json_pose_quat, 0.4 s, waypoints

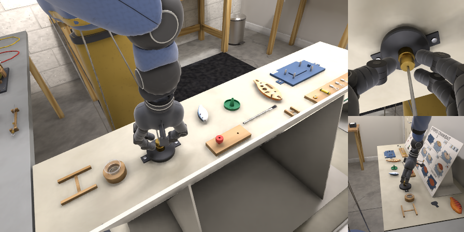R 545 -138 52, -30 4 -95, -47 -88 11, 25, tips 0 -25 176, 15 23 178, -15 23 178. Base. Camera 913 -293 484, -65 37 -66, 57 82 -10
{"arm": {"position": [0.545, -0.138, 0.052], "rotation": [0.019, 0.956, -0.247, -0.154], "gripper": 0.025, "thumb": [0.000, -0.025, 0.176], "index": [0.015, 0.023, 0.178], "middle": [-0.015, 0.023, 0.178]}, "base": [0.000, 0.000, 0.000]}

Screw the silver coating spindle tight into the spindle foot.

{"arm": {"position": [0.542, -0.136, 0.052], "rotation": [0.092, 0.970, 0.185, -0.128], "thumb": [0.000, -0.024, 0.176]}}
